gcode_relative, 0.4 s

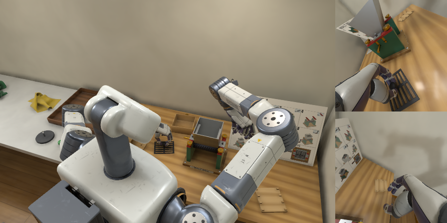R 586 -120 1026, 0 0 -100, 6 -100 0, 35, tips 15 22 125, 24 72 125, 6 72 126, -10 41 66, -21 39 60. L 544 269 768, 1 0 -100, -59 81 0, 14, tips 16 -32 124, 24 -61 125, 6 -61 125, -10 -40 60, -21 -40 55. Base. Camera -201 -365 1780, 61 49 -63, 60 -80 -3

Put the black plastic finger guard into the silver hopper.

T1 G91 G1 X0.0 Y0.0 Z0.0 A0.0 B0.0 C0.0 S35.1
T2 G91 G1 X-0.3 Y-0.1 Z36.5 A0.0 B0.0 C0.0 S0.0
T2 M100 (thumb) -0.3 -1.8 -0.8
T2 M100 (index) -0.6 1.4 -0.6
T2 M100 (middle) 0.3 1.0 0.2
T2 M100 (ring) 0.0 -0.5 -1.4
T2 M100 (little) -0.6 -1.0 -2.8
